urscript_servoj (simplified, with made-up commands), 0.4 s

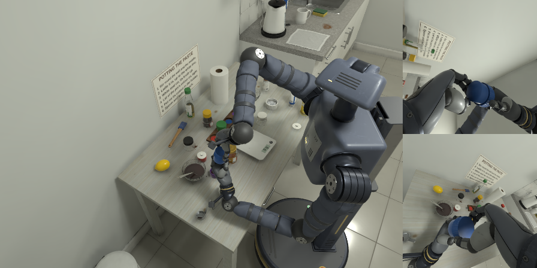R joints 125 0 -109 96 105 -102 148, 454 6 1079, 0 1 -100, 46 -89 -1, 46, tips 32 13 123, 22 78 125, 5 71 125, -10 43 56, -22 42 51. L joints 10 3 -22 86 149 -63 29, 457 -1 1043, -28 -25 93, -67 75 0, 5, tips 5 -43 118, 25 -69 126, 6 -56 122, -10 -43 56, -22 -42 50. Torso joints 678. Base. Camera 441 720 1957, 9 -67 -73, -100 -6 -7
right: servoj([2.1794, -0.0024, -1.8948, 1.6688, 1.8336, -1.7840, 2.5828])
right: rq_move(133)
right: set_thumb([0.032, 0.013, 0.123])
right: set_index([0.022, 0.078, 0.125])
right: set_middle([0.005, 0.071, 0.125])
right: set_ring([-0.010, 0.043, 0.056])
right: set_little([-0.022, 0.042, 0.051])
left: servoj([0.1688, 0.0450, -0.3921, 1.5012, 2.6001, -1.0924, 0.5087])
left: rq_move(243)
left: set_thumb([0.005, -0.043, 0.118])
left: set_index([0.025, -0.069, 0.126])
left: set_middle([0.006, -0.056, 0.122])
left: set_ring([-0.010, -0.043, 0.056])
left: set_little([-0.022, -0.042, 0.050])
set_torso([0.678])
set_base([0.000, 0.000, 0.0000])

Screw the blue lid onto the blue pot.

right: servoj([2.1780, -0.0028, -1.9011, 1.6680, 1.8366, -1.7929, 2.5839])
right: rq_move(167)
right: set_thumb([0.016, 0.048, 0.116])
right: set_index([0.023, 0.061, 0.122])
right: set_middle([0.005, 0.065, 0.122])
left: servoj([0.1678, 0.0424, -0.3909, 1.4982, 2.6005, -1.0944, 0.5036])
left: rq_move(213)
left: set_thumb([0.015, -0.030, 0.124])
left: set_index([0.023, -0.062, 0.125])
left: set_middle([0.006, -0.062, 0.124])
left: set_ring([-0.010, -0.044, 0.056])
left: set_little([-0.022, -0.042, 0.051])
